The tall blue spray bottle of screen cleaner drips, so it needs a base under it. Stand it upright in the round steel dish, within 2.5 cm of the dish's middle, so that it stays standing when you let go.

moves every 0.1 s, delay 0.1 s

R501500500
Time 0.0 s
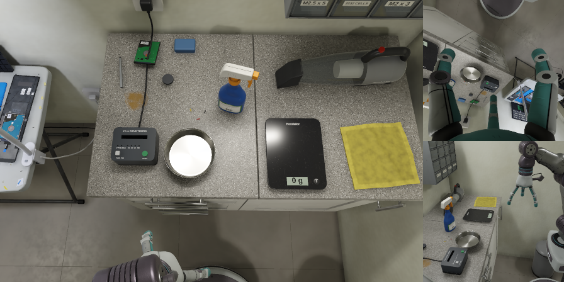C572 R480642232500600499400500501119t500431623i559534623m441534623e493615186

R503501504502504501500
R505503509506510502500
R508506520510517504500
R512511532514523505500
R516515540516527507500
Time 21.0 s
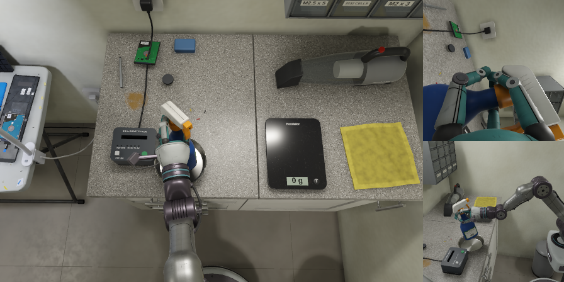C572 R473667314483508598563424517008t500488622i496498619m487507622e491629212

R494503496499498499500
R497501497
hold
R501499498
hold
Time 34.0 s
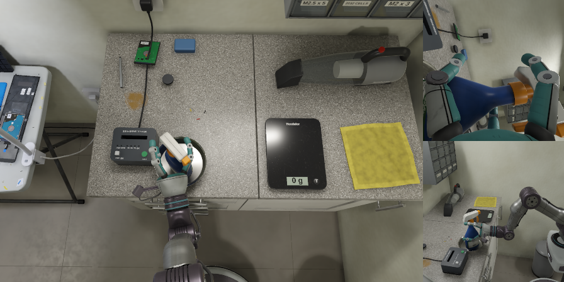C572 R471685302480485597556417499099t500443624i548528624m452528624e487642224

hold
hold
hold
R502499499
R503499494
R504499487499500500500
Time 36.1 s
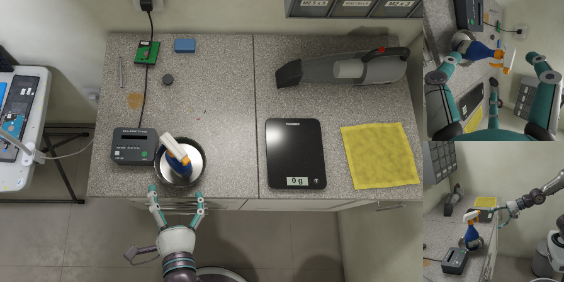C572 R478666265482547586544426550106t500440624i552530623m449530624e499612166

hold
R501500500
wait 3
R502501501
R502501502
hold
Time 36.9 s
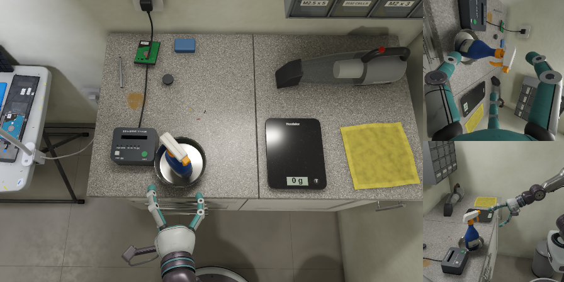C572 R478664264482551584544427553106t500440624i552530623m449530624e499612165

hold
hold
hold
hold
hold
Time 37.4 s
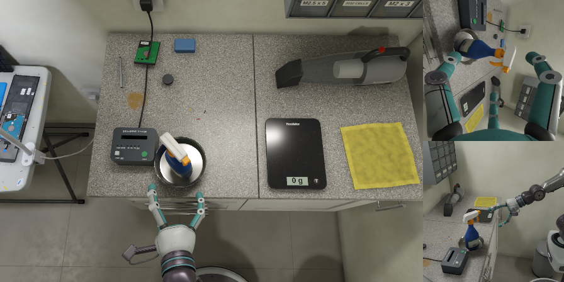C572 R478664264482551584544427553106t500440624i552530623m449530624e499612165

hold
hold
hold
hold
hold
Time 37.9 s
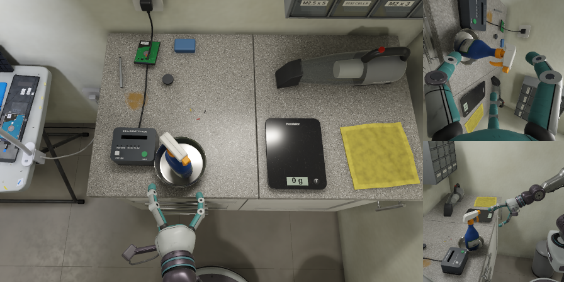C572 R478664264482551584544427553106t500440624i552530623m449530624e499612165

done
